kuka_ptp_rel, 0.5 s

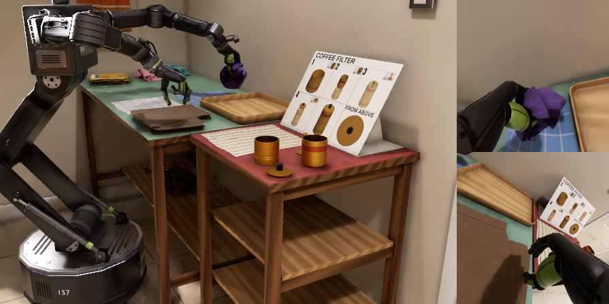R joints 95 51 -111 128 39 -63 83, 453 -145 885, 8 2 -100, 98 18 8, 39, tips 15 20 125, 24 74 126, 6 74 125, -10 41 66, -21 39 59. L joints 95 40 -110 65 59 -72 90, 647 396 900, 3 4 -100, -58 -81 -5, 11, tips 17 -36 123, 24 -63 125, 7 -62 125, -10 -43 56, -22 -41 51. Torso joints 382. Base. Camera 680 -1802 1243, -3 95 -31, 100 2 -1

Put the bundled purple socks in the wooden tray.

R: PTP_REL {A1 0.08, A2 0.04, A3 0.04, A4 0.07, A5 0.09, A6 -0.04, A7 -0.03}
R: GRIP(39.6)
L: PTP_REL {A1 -1.03, A2 -7.32, A3 1.45, A4 0.46, A5 -2.56, A6 6.47, A7 -6.34}
L: GRIP(0.0)
L: SET_index({index_x 0.0, index_y 1.4, index_z 0.0})
